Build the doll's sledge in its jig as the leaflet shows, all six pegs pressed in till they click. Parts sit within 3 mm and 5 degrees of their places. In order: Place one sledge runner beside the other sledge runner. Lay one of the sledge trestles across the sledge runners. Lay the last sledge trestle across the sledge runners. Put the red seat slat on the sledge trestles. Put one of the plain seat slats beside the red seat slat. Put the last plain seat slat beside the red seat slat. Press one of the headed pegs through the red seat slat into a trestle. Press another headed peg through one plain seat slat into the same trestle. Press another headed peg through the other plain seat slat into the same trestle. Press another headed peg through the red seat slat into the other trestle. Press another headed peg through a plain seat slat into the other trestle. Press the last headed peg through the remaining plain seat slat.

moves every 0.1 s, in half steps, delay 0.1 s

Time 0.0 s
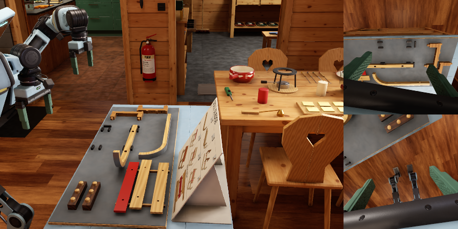C525 R387620505501600500469501405110e332582453 L400608607500600499530501595110e350572662

hold
B502502502
B508506506
B515512511
B522519516
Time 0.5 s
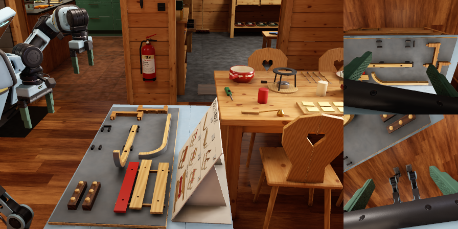C525 R391620508501600501471501404110e338582456 L403607610501600499529501596110e352572664

B529525521
B534529525
B538533528
B541535530
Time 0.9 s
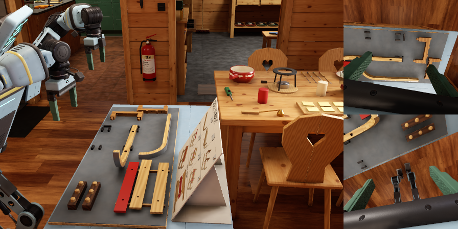C525 R411620524501600500478501402110e362582468 L416608627500600499522501598110e361572678

B542536532
B541536532
B539535530
B537532528
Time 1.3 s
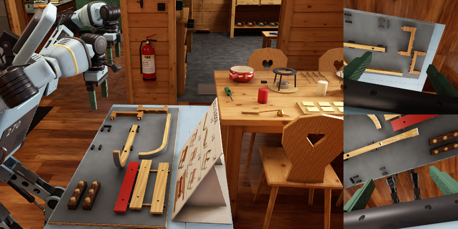C525 R436620548500600500487500401110e391582487 L431608651500600499512501599110e371572695

B533528525
B528523521
B522518516
B514512511
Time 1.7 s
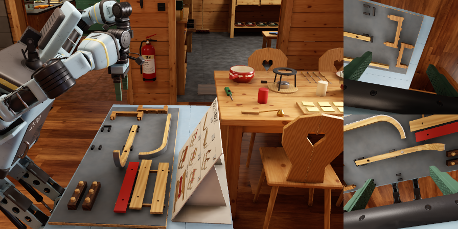C525 R452620565500600500494500400110e411582501 L440608668500600499506501600110e377572708

B507506505
hold
hold
hold
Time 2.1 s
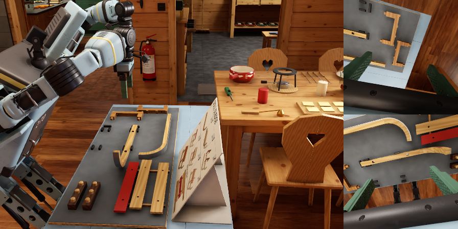C525 R453620567501600500495500400110e413582504 L440608670500600499505501600110e378572710

hold
hold
hold
hold
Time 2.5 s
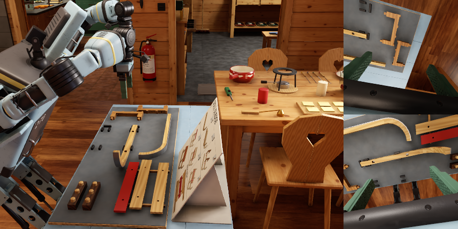C525 R453620567501600501495501400110e413582503 L440608670500600499505501600110e378572710

E496501
E476504
E447510
E420515
E409517
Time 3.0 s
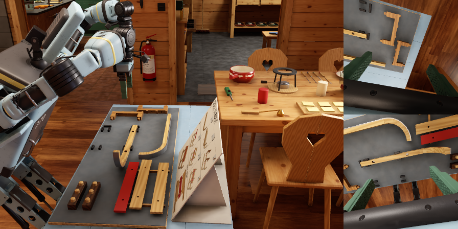C525 R453620567501600500495501400110e413582504 L440608670500600499505501600110e378572710

E420514
E449509
hold
hold
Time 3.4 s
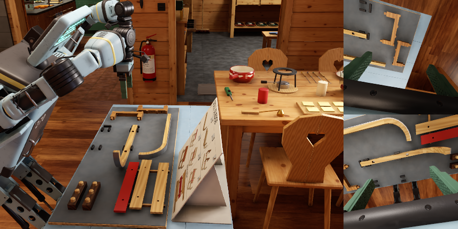C525 R453620567501600500495501400110e413582503 L440608670500600499505501600110e378572710

hold
hold
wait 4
L496498504
L495496507498502500500
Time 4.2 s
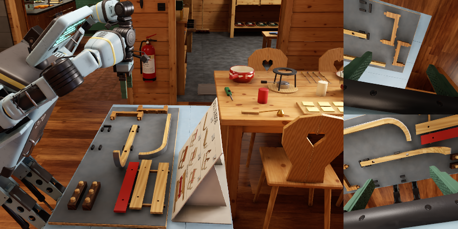C525 R453620567501600501495501400110e413582503 L440608670500600499505501600110e377573710

L493496511
L489496515496504498500e483502510
L485494517496504498500e475502512
L483492518494506497500e475508516
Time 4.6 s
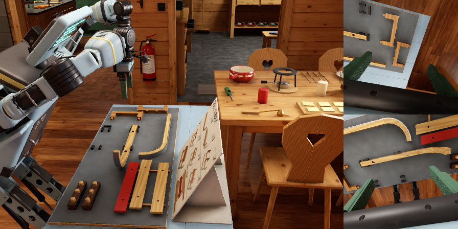C525 R453620567501600501495501400110e413582503 L438607673501600496508503600110e374573712

L482492520494506497500e476512518
L478494524494508499500e472514521
L474494524492510499500e470516521
L474494524490510497500e468518523
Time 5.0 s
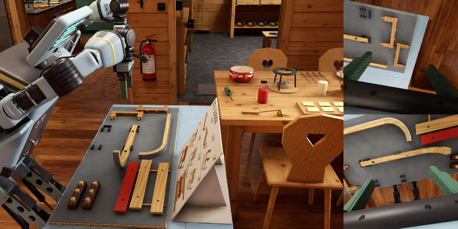C525 R453620567501600501495501400110e413582503 L433605677503600491514509599110e368577716

L472496525490512497500e466522525
L470498525488514497500e466528525
L470500523488516495500e466532525
L468500521485518493500e468536525
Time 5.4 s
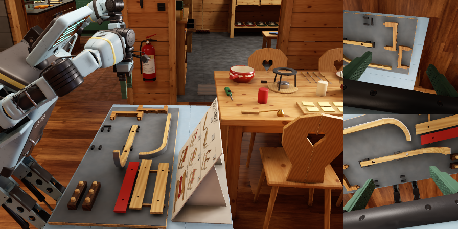C525 R453620567500600501495501400110e413582503 L427605683505598481525517595110e360583722

L467502517485522493500e470540527
L467508515485524493500e474544524
L469508511483526491500e478546522
L470510505483528491500e482550522
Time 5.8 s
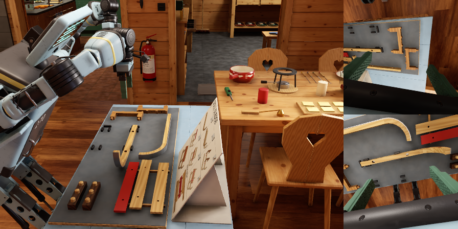C525 R453620567500600501495501400110e413582503 L419606686507595469543526587110e354592727

L472510500483532489500e490554521
L474512496483536487500e496556518
L475512490483538487500e501556516
L478510484483540485500e507556513
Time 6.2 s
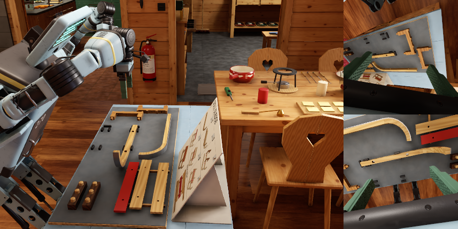C525 R453620567501600501495501400110e413582503 L414608685506589455566530569110e353605732

L480510480482544483500e515556511
L480510476484546481500e521556508
L481508472486548481500e530552503
L483504465486550479500e538546501
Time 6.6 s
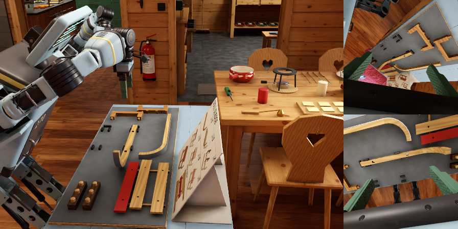C525 R453620567501600500495501400110e413582503 L410610679501583444589525538110e358617733

Re500500500 L485504463488552479500e544542496
L489502461490552479500e554536495
L496500458490550479500e563530488
L506502453490546481500e571526482
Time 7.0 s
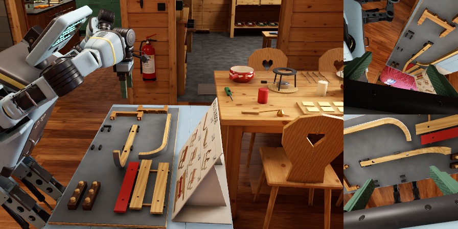C525 R453620567501600500495500400110e413582503 L407611671491579439599511500110e369625732

L520506448493540485500e578518475
L537510445495532490500e582508469
L553512441498522498500e577504467
L563518436500512502500e577498461
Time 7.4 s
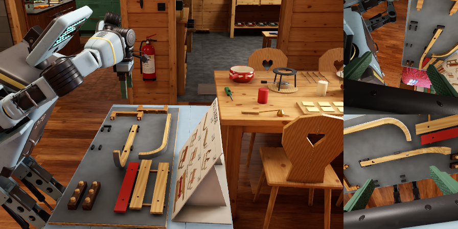C525 R453620567501600500495500400110e413582504 L415612659482578440597503475110e386628726

L566522434504504504500e571494460
L566526432508498505500e570488454
L562530432513496507500e560484457
L560534432514494505500e558480453
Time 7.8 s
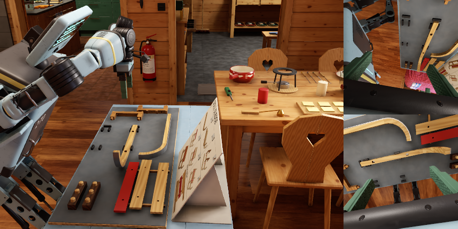C525 R453620567501600500495500400110e413582504 L429618644477581446596509473110e402625716

L556534435516494503500e552478453
L551534439518494500500e548476452
L547536442520494498500e542470452
L543538446522494496500e538468452
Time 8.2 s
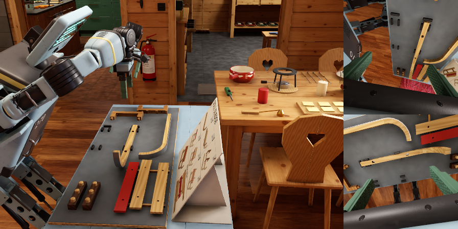C525 R453620567501600500495500400110e413582503 L441625631478587457597514478110e413620706

Re500502502 L542534450522492494500e534470455
L538534456522492494500e530472455
L535530463521494492500e526472458
L533530467521494490500e520470458
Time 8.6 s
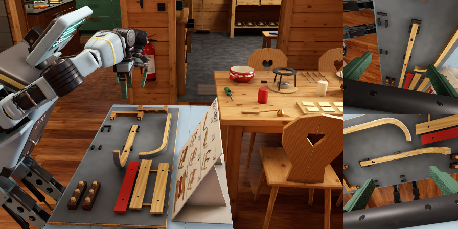C525 R453620567501600500495500400110e413582504 L449632621483594471598513485110e420613696

L532528471521496490500e515470465
L528524479519496490500e515476465
L526518482517496490500e511474467
L523520486515496491500e508478473
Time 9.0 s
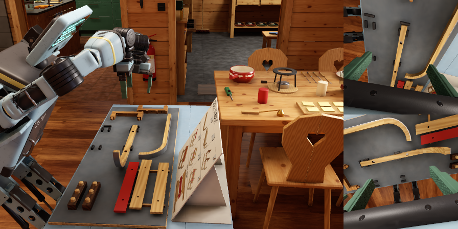C525 R453620567501600500495500400110e413582503 L455638616490598485599508489110e423607688

L521516488515496491500e506480475
L519510492513496491500e506480475
L518510494511498491500e504482480
L514508497509498493500e503484484
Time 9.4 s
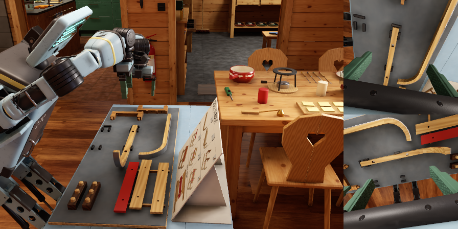C525 R453620567501600500495501400110e413582504 L460641614497600495600503492110e425603683

L510504497508498495500
L508504497
L504502498502500498500
hold
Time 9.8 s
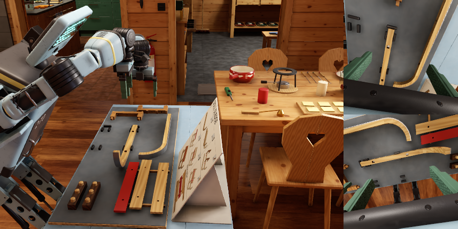C525 R453620567501600500495500400110e413582503 L461641613499600499600501494110e425602681

hold
hold
R500500500500500500460 L525524490500500500460
R500500500500500500460 L550552477500500500460
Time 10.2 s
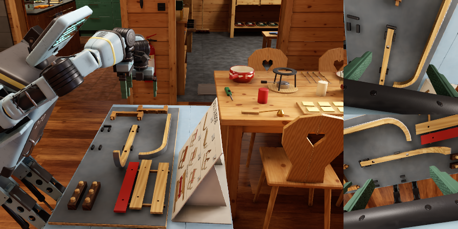C525 R453620567501600500495500400103e413582503 L463643612500600499600500493102e426603679

R502502500500500500460 L569574468500500500460
R502500500500500500460 L579580463500500500460e526536433
R500500500500500500472 L581582465502500498469
L575576467
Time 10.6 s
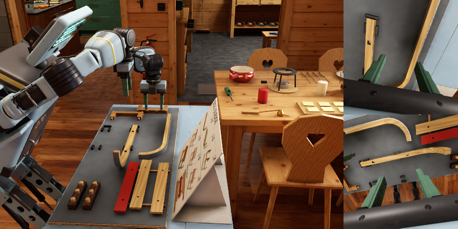C525 R453620567501600500495500400046e413582504 L480659605499600500600501493044e432611666

L562570472500500498500
L548564480
L529556487
L514548495
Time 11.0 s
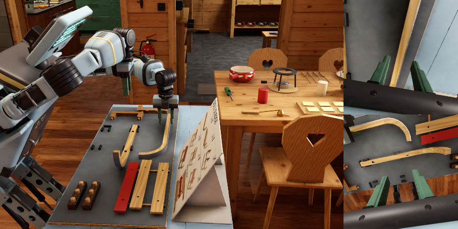C525 R453620567501600500495500400046e413582504 L490673601499600499600501493042e434620654

L504528498
hold
hold
hold
L496516496
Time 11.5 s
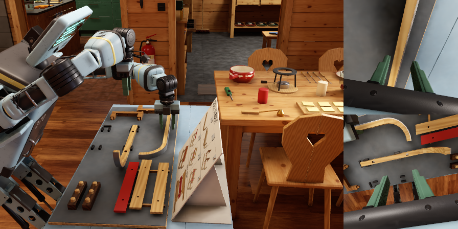C525 R453620567501600500495500400046e413582504 L490677600500600499600500493042e434622654

L491530491e500508500
L491538493
L495532494
L498528498
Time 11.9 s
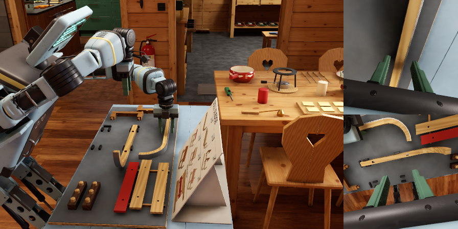C525 R453620567501600500495500400046e413582504 L489683599500600499600500493042e434624654

L500520500
L500512500
hold
hold
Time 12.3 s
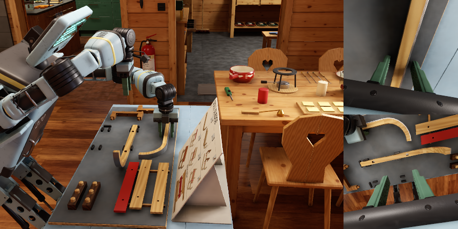C525 R453620567501600500495500400046e413582504 L489687599500600499600500494042e434626653

L500500500500500500460
L500500500500500500460
L500500500500500500460
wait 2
L500500500500500500462
hold
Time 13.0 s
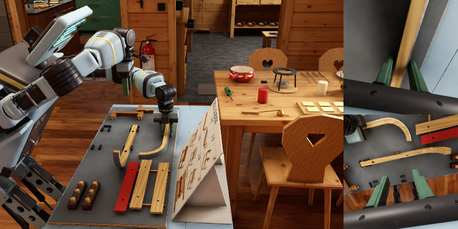C525 R453620567501600500495500400046e413582504 L489687599500600499600500494020e434626653

hold
R498502500502502500500 L500496500
R486514505514516499500 L500480500500498502500
R473530508526530496500 L494460499499494508500
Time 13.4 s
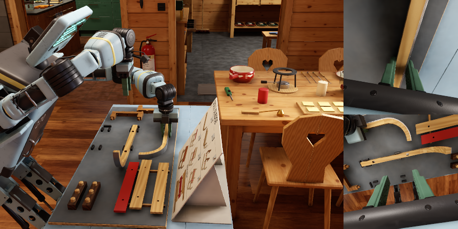C525 R452622568501600505490505401046e413583501 L489685599499600499600501494020e434625653

R463542509537542491500 L471448494500484518500
R457548512543550486500 L447446491500476526500
R457548512545552482500 L427448486499472532500e499482510
R459548512542552480500 L414454485497470536500e498486520
